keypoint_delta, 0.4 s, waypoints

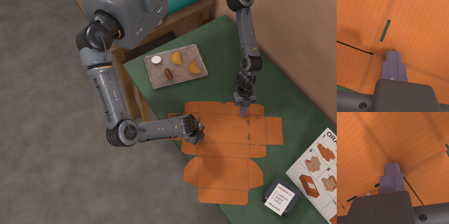R 42 1600 839, 27 96 11, -49 24 -84, 0. L 256 1600 977, 0 96 -29, -99 -4 -13, 0. Base. Camera 1618, -6 85 53, 100 7 0

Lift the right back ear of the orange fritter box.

R487503498493502501502499497 L443504552495498495501502508 B500500500
